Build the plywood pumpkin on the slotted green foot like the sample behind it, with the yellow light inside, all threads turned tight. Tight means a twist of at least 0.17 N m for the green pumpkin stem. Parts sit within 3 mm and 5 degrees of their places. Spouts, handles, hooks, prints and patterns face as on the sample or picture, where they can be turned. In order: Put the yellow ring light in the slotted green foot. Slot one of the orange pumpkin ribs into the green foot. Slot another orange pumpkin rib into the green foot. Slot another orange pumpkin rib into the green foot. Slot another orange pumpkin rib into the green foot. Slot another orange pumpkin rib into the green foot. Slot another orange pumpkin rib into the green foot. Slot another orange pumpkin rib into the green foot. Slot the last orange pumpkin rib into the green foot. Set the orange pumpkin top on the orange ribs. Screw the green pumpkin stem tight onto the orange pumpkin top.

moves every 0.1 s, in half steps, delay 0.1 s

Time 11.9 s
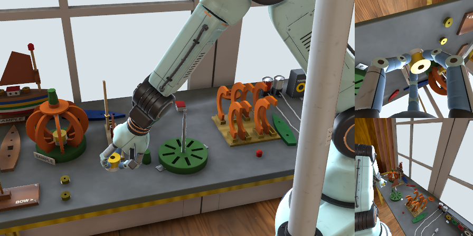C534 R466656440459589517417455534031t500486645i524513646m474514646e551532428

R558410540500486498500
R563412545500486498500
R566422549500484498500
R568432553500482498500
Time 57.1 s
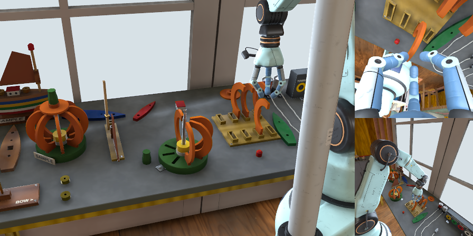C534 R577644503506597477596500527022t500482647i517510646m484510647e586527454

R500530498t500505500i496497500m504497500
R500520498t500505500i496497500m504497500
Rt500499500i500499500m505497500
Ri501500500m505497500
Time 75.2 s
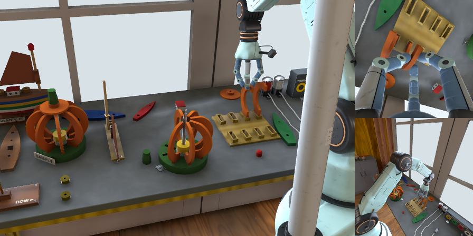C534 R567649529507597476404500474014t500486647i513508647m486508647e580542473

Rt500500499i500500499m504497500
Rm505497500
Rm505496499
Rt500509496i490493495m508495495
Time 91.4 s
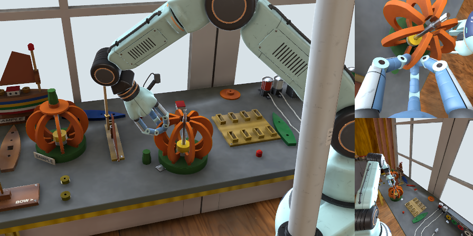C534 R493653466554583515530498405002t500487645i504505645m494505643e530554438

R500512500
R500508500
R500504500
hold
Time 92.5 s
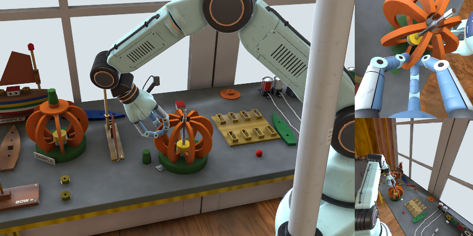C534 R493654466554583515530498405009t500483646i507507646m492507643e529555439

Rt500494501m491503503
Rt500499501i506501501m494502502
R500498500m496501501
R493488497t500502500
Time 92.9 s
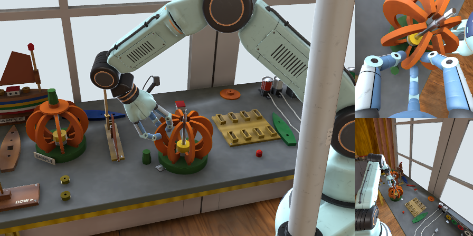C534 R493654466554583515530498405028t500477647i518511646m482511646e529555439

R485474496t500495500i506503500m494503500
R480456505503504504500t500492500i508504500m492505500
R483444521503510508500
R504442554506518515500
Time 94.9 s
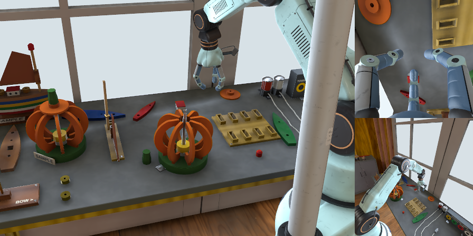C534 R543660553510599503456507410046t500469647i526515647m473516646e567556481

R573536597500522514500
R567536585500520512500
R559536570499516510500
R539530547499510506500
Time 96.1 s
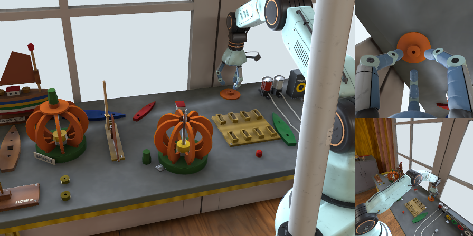C534 R560673574500600500441500419046t500469647i526515647m473516646e578576497

R500538500t500506500i495497500m504498500
R500532500
R500524500t500506500m504498500
R500510500t500506500i495497500m504498500
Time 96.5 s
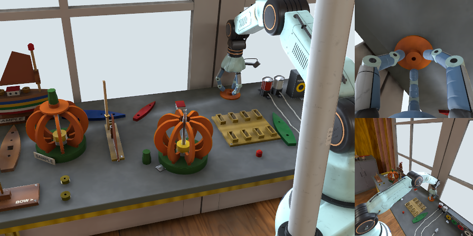C534 R560679575500600500441500419036t500475647i522513647m477514646e577580498

R500504500t500506500i495497500m504498500
Rt500506500i495497500m504497500
Rt500501499i499499499m504497500
Rt500500499m501499500
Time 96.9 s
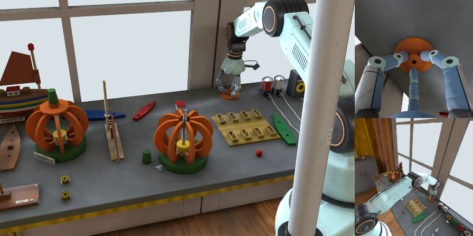C534 R560680575500600501441500419028t500480647i519512647m480512647e577580498

Rt500507497i492494496m506496497
Rt500514495i484491493m512493494
Rm512493494
hold
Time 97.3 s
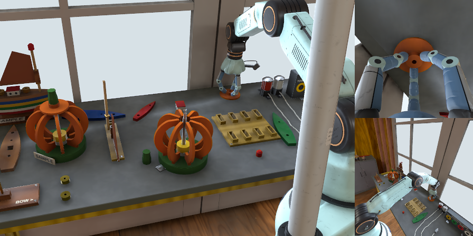C534 R560680575500600500441500419025t500481647i518512646m481511646e577580498

Ri486490493m512493494
hold
hold
R500486500
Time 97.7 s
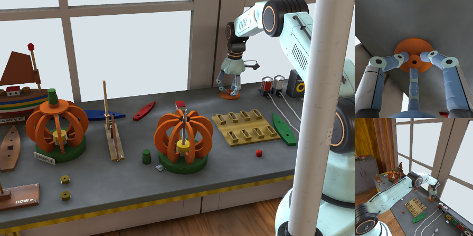C534 R560680575500600500441500419025t500481647i518512647m481511646e577580498

R500472498
R494460489500496502500
R486454474500492502500
R470442448500486500500
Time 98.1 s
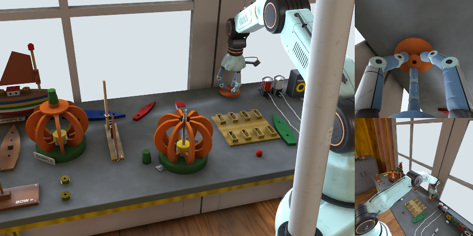C534 R559672572499600501443500418025t500481647i518511647m481511646e577573495

R459434425500482498500
R453434412500478500500i486489492m513493493
R452436404498474500500t500514494i484488491m515492492
R451440400498472500500t500515493i482487490m517491491
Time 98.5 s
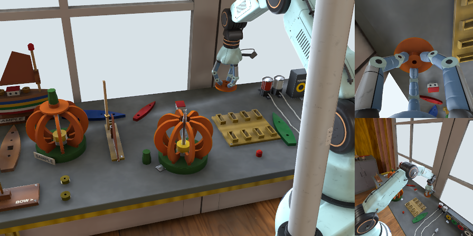C534 R549659554499600501457501410025t500481647i518511647m482511646e573553482

R451444396498472498500t500516492i481487489m517490491
R450450394498474498500
R450452394498474500500
R450448394498474500500
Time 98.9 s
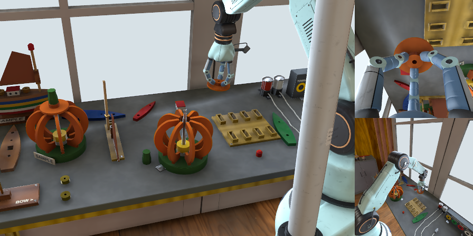C534 R540649534500600501474501403025t500481646i518511646m482511645e572538465

R451444398498474500500
R449438398498474500500
R449440402498474500500
R447446397500472500500
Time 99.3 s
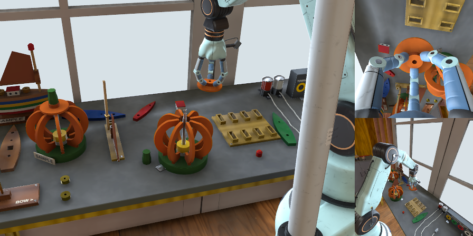C534 R527635510499600501495501400025t500481646i518511646m482511645e573528449

R446458395500472500500
R445472389498470500500
R449488388498470498500
R455504397498472498500
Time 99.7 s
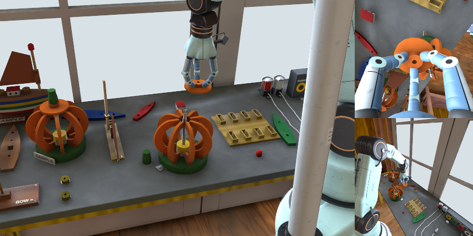C534 R516628486500600502517502402025t500481646i518511646m482511645e575524438

R461516411498474500500
R473522439498482500500
R487520469498492500500
R496514488t500513494i483489491m513491493
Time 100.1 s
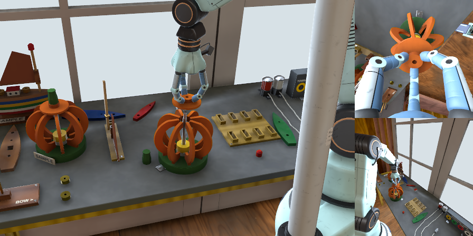C534 R510632473500600502530501405025t500481646i518511646m482511645e573523435

Rt500511495i486491493m510493495
hold
Rm511493495
Ri486490493
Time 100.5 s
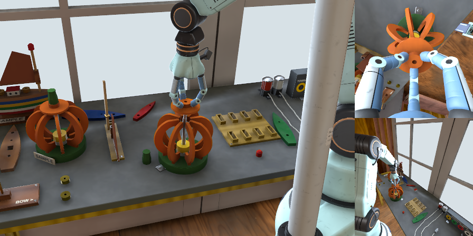C534 R510633472500600501530501405025t500481647i518511647m482511646e573523435

R498502498502498500500
R498506498504498497500
R500510498
R500510498
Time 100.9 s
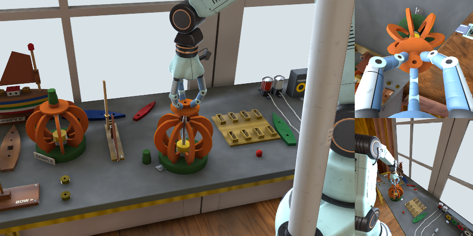C534 R510634472501600502531502405025t500481647i518511647m482511646e572524435

R500510500
R500510500
R500510500
R500510500
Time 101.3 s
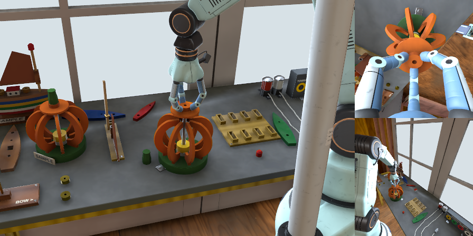C534 R510636472501600502531502405025t500481647i518511647m482511646e571524436

R500510500
R500510500
R500510500
R500514500t501512495i485489492m512493494
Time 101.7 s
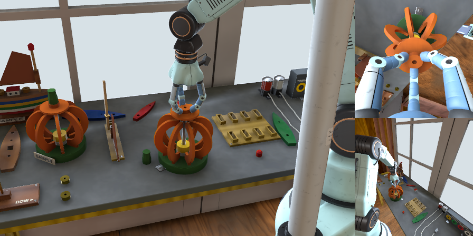C534 R510638472501600503531502405025t500481646i518511646m482511646e570525436

R500500500t501514494i483488491m515491493
Ri482489491m515491492
Rt500515493
hold
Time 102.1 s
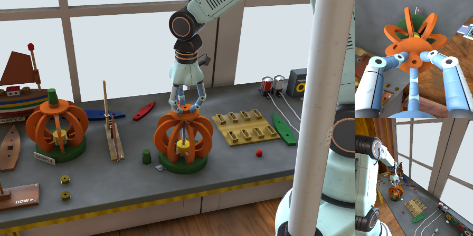C534 R510638472501600502531502405025t500481647i518511646m482511646e570525436

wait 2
Rt500511495i486491493m512493495
R500496500500500498500
hold
R500504500m512493494
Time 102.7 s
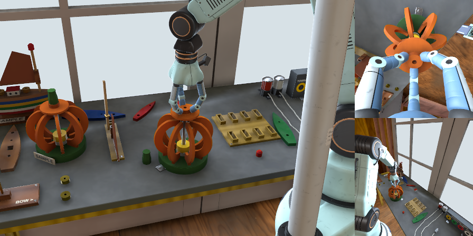C534 R510637472502600502531502405025t500481647i518511646m481511646e570525436

R502510500
R502510500
R500510500
R500510500
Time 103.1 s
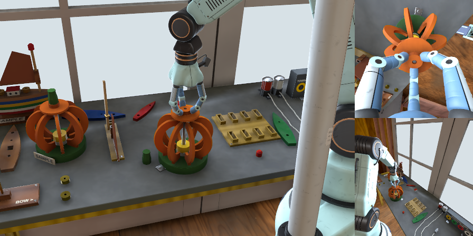C534 R510639472502600502531502405025t500481647i518511646m482511646e569525437

R500510500
R500508500
R500508500
R500508500
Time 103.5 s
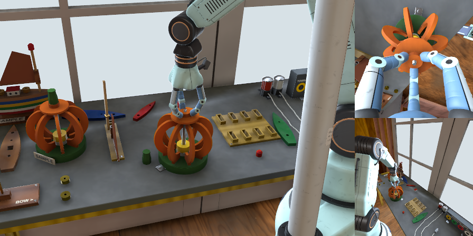C534 R510641472502600502531502405025t500481647i518511646m482511646e568526437

R500506500
hold
hold
Rt500507497i491493496m508495497
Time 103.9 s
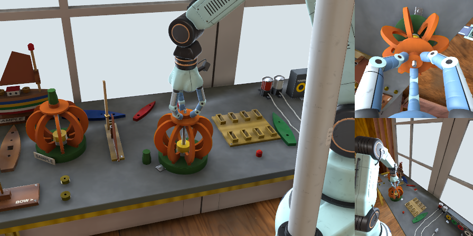C534 R510642472502600502531502405026t500480647i518511647m481511646e568526437

Rt500502499i498498499m502499499
Rt500499500i501501500m499501500
Rt500497500i503502500m497502500
Rt500492500i505503500m494503500
Rt500492499i506503499m494503500
Rt500495500i503501500
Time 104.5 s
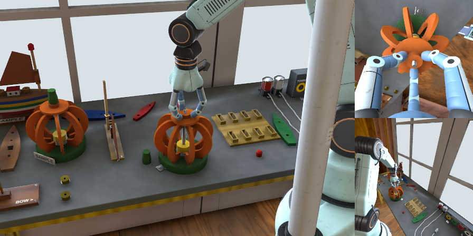C534 R510642472502600502531502405038t500473647i523514647m476514646e568526437

Rm498501501
Rm501499500
Rm501499501
R500498500
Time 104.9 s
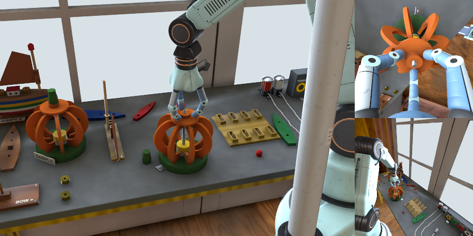C534 R510642472502600502531502405041t500472647i524514647m475514646e568526437

hold
hold
R500488500
R498474500500502500500
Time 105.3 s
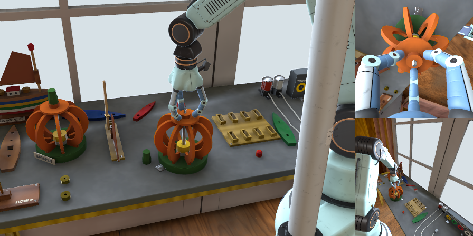C534 R510641472502600502531502405040t500472647i524514647m476514647e569526437

R496468499500514500500
R492470497502528498500
R483474492501550496500
R474480490503570493500
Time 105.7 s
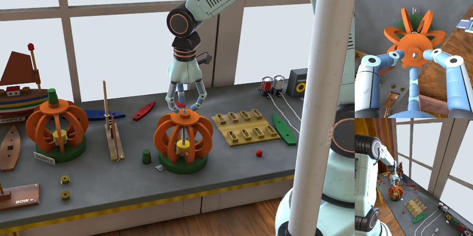C534 R507634471504600502504502400040t500472647i524514647m476514647e570525436

R470486488503582493500
R470492488505586493500
R468500488507586493500
R464508487507584493500
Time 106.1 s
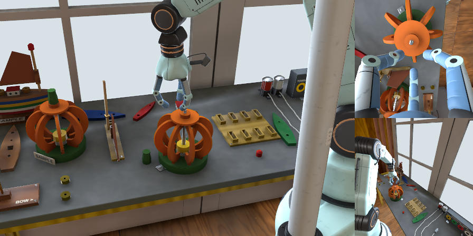C534 R502633469510599502451507413040t500472647i524514647m476514647e564527436

R455518484509586493500
R449526483511584494500
R441538484511582494500
R433546483513584494500
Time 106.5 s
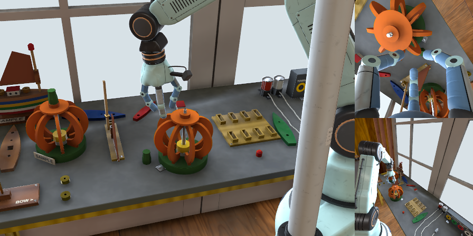C534 R489639465517598501407517467040t500472647i524514647m476514647e551535438

R436550489515582494500
R444548492515582494500
R459548496517584493500
R472548500519582493500
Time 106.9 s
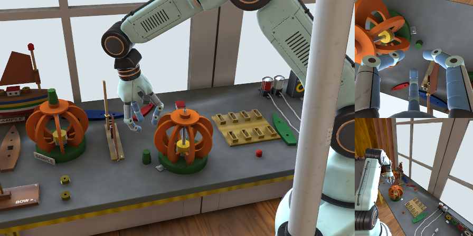C534 R478650463524597500407523530040t500472647i524514647m476514647e537547440

R487550506521582493500
R501550508521580495500
R514552510521578495500
R520550509520566495500
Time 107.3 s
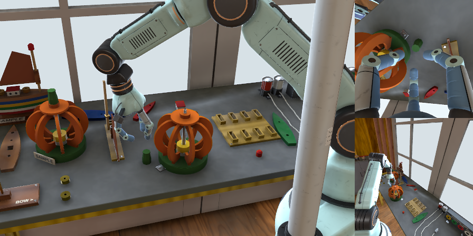C534 R478659465528596500435519574040t500472647i524514647m476514647e531554442

R517542508514546496500
R511528505506522499500
R506514501502508500500
R502504500
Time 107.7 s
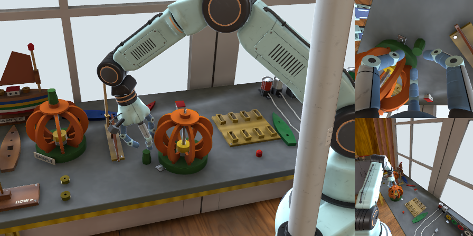C534 R481666466530595500454515588040t500472647i524514647m476514647e530557444

R500500500500500500500
hold
R500502500
R500514500
R500528502
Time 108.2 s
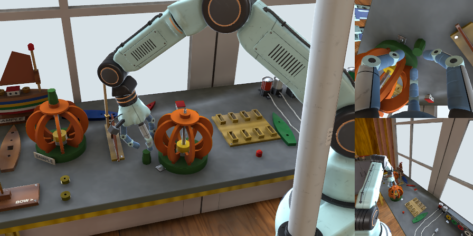C534 R481668466530595500454515588040t500472647i524514647m476514647e529558444

R500542502
R500550502t500505500i496497500m505497500
R500542500
R500528500t500505500i495497500m505497500
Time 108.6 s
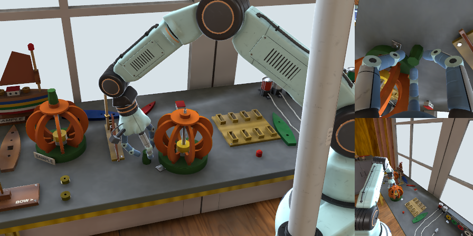C534 R481677466530595499454515588034t500475647i522512647m479512647e526563445

R500514500t500505500i495497500m506497500
Rt500505500i495497500m505497500
Rt500505500i495497500m506497500
Rt500500499i499500500m503498500
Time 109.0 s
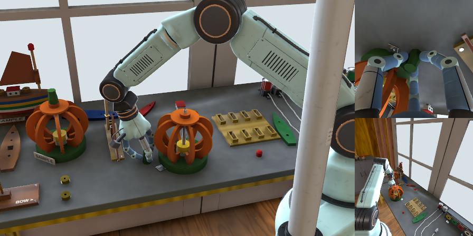C534 R481678466530595500454515588024t500479647i518510647m484510648e526564445

Rt500506497i493496496m507496496
Rt500511495i487492493m513492492
hold
Rt500510496i488493494m511493494
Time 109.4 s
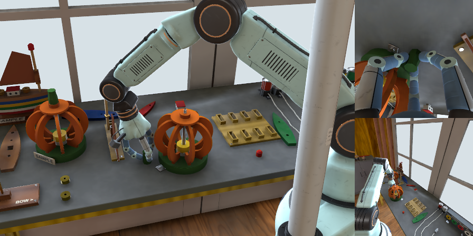C534 R481678466530595500454515588021t500480646i517509647m485509647e526564445

hold
hold
R500488500
R500470500
R493448497
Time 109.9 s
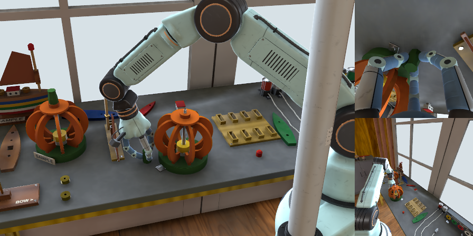C534 R481674466530595500454515588021t500480646i517509647m485509647e527562445

R489430494
R485406492
R487390494
R501382496500502500500m511492494
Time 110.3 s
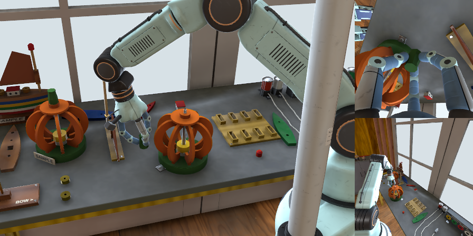C534 R478656465530595500454515588021t500480646i517509647m485509647e532554442

R520380499500504500500t500511495i486492492m513491492
R545390506500506502500t500513494i484491491m514490491
R566406513500506502500i484490491m515490491
R584422520500508502500
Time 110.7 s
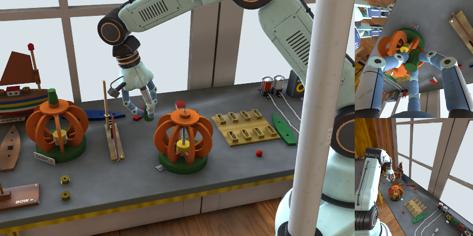C534 R487633466528596499457513589021t500481646i516509646m486509646e545539439

R597444526500510502500
R593482527500508502500
R576514525500506502500
R549530517500504500500t500511495i486492493m512491493
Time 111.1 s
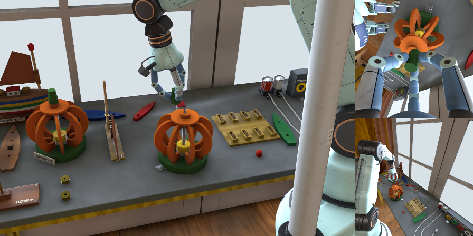C534 R508628471525597498462512592021t500481646i516509646m486509646e561529438

R522528509t500510496i488493494m511492494
R507518503t500509496i489493494m510493494
hold
hold
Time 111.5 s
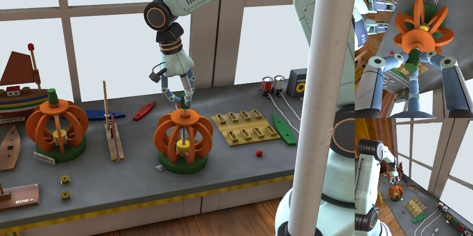C534 R509631472526597497462512592021t500480646i516509646m485509646e561529439

hold
R502504500498502502500
R502508502497502505500
hold
